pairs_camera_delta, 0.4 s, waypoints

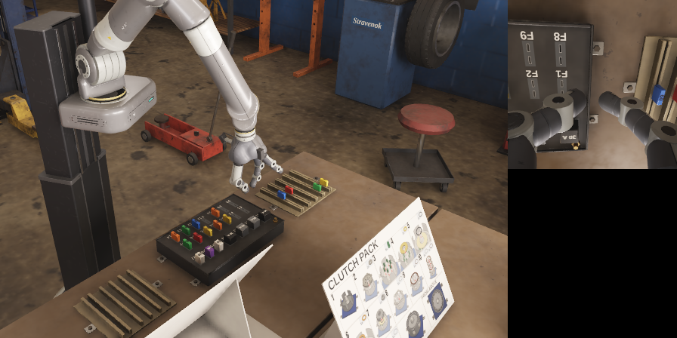R -15 47 1602, 5 81 58, 66 -46 59, 12, tips 0 -19 175, 30 121 160, 0 17 178, -30 114 166. Base. Camera 983, 2 -86 -52

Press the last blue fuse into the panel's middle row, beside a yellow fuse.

position x=+93 y=-19 z=+59 rotation rx=+0.0 ry=+0.1 rz=-0.2 grip=+1 thumb thumb_x=+0 thumb_y=-1 thumb_z=+1 index index_x=+0 index_y=+3 index_z=-3 middle middle_x=+0 middle_y=+0 middle_z=+0 ring ring_x=+0 ring_y=+11 ring_z=-10
